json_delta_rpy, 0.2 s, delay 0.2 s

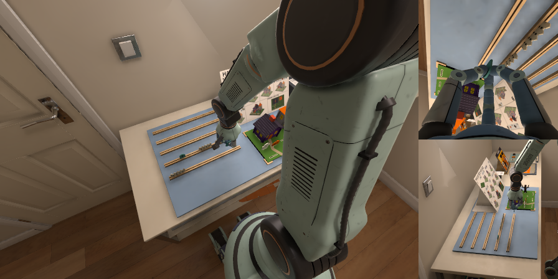R 349 -74 132, 6 -17 -98, 100 -1 6, 1, tips 0 -9 147, 7 5 146, -6 5 146. Base. Camera 37 178 709, 51 -26 -82, -45 -89 0

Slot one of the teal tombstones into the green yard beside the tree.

{"arm": {"position": {"x": -16.8, "y": -43.4, "z": -0.2}, "rotation": {"roll": 0.0, "pitch": -0.9, "yaw": 0.1}, "grip": 0.00}}
